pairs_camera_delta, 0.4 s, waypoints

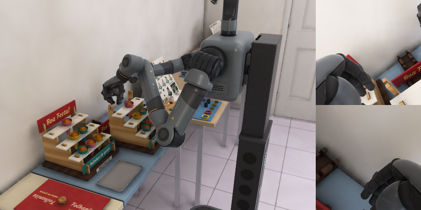R -244 -17 1763, 12 92 37, -91 -5 42, 18, tips 17 30 124, 25 64 125, 6 64 125, -13 40 67. L -201 -26 1436, -2 90 43, 92 18 -36, 34, tips 17 -21 124, 26 -71 125, 6 -72 124, -13 -40 66. Base. Camera 837, -1 -91 -42

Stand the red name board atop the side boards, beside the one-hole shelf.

R: position x=-19 y=+55 z=-79 rotation rx=-1.9 ry=+1.9 rz=-3.9 grip=-1 thumb thumb_x=+0 thumb_y=+0 thumb_z=+0 index index_x=+0 index_y=+0 index_z=+0 middle middle_x=+0 middle_y=+0 middle_z=+0 ring ring_x=+0 ring_y=+0 ring_z=+0 | L: position x=-36 y=+26 z=-116 rotation rx=-0.6 ry=+0.5 rz=-0.7 grip=-1 thumb thumb_x=+0 thumb_y=+0 thumb_z=+0 index index_x=+0 index_y=+0 index_z=+0 middle middle_x=+0 middle_y=+0 middle_z=+0 ring ring_x=+0 ring_y=+0 ring_z=+0 | base forward=+0 left=+0 turn_left=+0.0
